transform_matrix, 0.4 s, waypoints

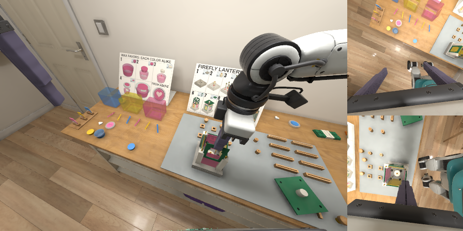R 333 -153 215, 0 0 -100, -93 37 0, 1. L 330 290 404, 0 0 -100, 18 -98 0, 128. Base. Camera 150 -4 542, 70 -3 -72, -4 -100 0
right matrix: -0.372 -0.928 -0.001 0.333 -0.928 0.372 0.004 -0.153 -0.003 0.002 -1.000 0.215; gripper: 0.001
left matrix: 0.983 0.182 -0.003 0.330 0.182 -0.983 0.002 0.290 -0.002 -0.002 -1.000 0.404; gripper: 0.128
base: 0.000 0.000 0.000

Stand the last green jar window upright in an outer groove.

right matrix: -0.373 -0.928 0.004 0.333 -0.928 0.374 0.005 -0.152 -0.007 -0.002 -1.000 0.166; gripper: 0.000
left matrix: 0.983 0.183 -0.003 0.331 0.183 -0.983 0.002 0.290 -0.003 -0.002 -1.000 0.403
